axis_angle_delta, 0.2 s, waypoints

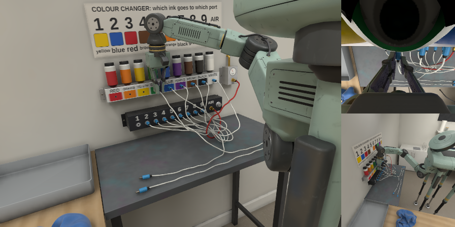R 762 93 243, 15 0 -99, 0 -100 0, 12. Base. Camera -10 360 416, 88 -35 -33, -40 -91 -8

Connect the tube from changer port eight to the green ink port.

position: 0.5 0.0 0.0; rotation: 0.11 -0.99 -0.05 0.2; gripper: 0.0
base: 0.0 0.0 0.0
